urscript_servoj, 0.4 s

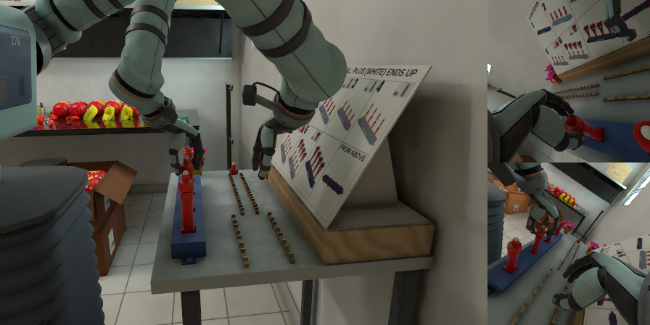R joints 111 43 -121 76 -25 59 92, 520 -71 932, -24 1 -97, 4 100 0, 30, tips 13 18 105, 18 60 105, 4 61 105. L joints 130 20 -120 119 -118 85 -41, 390 53 904, 0 0 -100, -69 -72 0, 36, tips 13 -15 104, 18 -64 105, 4 -64 105. Torso joints 230. Base. Camera 405 -629 1107, 14 95 -28, 99 -15 0
servoj([1.9373, 0.7471, -2.1124, 1.3216, -0.4371, 1.0274, 1.5979]) # right
rq_move(159) # right
set_thumb([0.013, 0.018, 0.105]) # right
set_index([0.018, 0.060, 0.105]) # right
set_middle([0.004, 0.061, 0.105]) # right
servoj([2.2611, 0.3565, -2.0893, 2.0731, -2.0524, 1.4783, -0.7154]) # left
rq_move(142) # left
set_thumb([0.013, -0.015, 0.104]) # left
set_index([0.018, -0.064, 0.105]) # left
set_middle([0.004, -0.064, 0.105]) # left
set_torso([0.230])
set_base([0.000, 0.000, 0.0000])

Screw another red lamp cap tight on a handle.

servoj([1.9368, 0.7458, -2.1123, 1.3197, -0.4372, 1.0286, 1.5976]) # right
set_thumb([0.013, 0.017, 0.105]) # right
set_middle([0.004, 0.060, 0.105]) # right
servoj([2.1819, 0.3298, -2.0351, 1.8455, -1.7840, 1.6752, -0.5806]) # left
set_index([0.018, -0.063, 0.105]) # left
set_base([0.000, 0.000, 0.0001])
